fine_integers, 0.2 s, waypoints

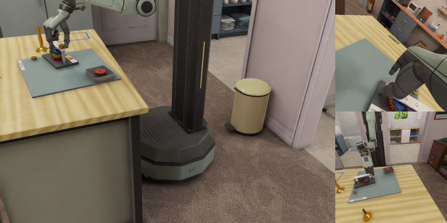R 597 -30 866, -1 7 -100, 98 19 0, 24, tips 20 25 150, 20 82 150, 8 52 89, -13 48 80. Base. Camera 823 1520 1418, -40 -75 -52, -89 45 2
59730,-3003,86603,-19593,-23870,-685,2354,2013,2451,14957,2003,8186,15014,830,5244,8942,-1335,4847,7963,0,0,0

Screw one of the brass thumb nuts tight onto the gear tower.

57223,-3227,86600,-19622,-23853,-733,1334,2413,3549,14740,1937,8229,15007,826,5243,8939,-1332,4845,7969,28,0,8
